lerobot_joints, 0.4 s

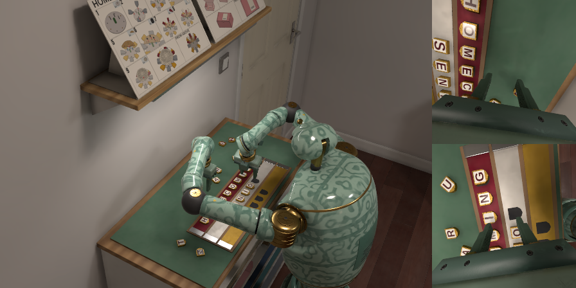R joints 113 23 -95 112 138 -124 32, 451 -103 60, 3 -24 -97, -99 -15 0, 51. L joints 109 24 -89 88 132 -114 18, 558 95 71, 1 0 -100, 99 10 1, 52. Torso joints 208. Base. Camera -316 1269 1407, 45 -65 -61, -81 -59 3
{"right_j1.pos": 113.1, "right_j2.pos": 23.4, "right_j3.pos": -94.6, "right_j4.pos": 111.5, "right_j5.pos": 138.1, "right_j6.pos": -124.5, "right_j7.pos": 32.1, "right_grip.pos": 47, "left_j1.pos": 109.0, "left_j2.pos": 23.7, "left_j3.pos": -88.6, "left_j4.pos": 87.5, "left_j5.pos": 131.6, "left_j6.pos": -114.3, "left_j7.pos": 17.7, "left_grip.pos": 47, "t1.pos": 208.1, "forward.pos": 0.0, "left.pos": 0.0, "turn_left.pos": 0.0}

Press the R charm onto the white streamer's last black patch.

{"right_j1.pos": 102.9, "right_j2.pos": 35.4, "right_j3.pos": -82.5, "right_j4.pos": 99.6, "right_j5.pos": 130.7, "right_j6.pos": -129.6, "right_j7.pos": 2.2, "right_grip.pos": 47, "left_j1.pos": 106.0, "left_j2.pos": 7.8, "left_j3.pos": -85.8, "left_j4.pos": 71.2, "left_j5.pos": 127.1, "left_j6.pos": -109.7, "left_j7.pos": 13.9, "left_grip.pos": 47, "t1.pos": 207.8, "forward.pos": 0.0, "left.pos": -0.2, "turn_left.pos": 0.0}
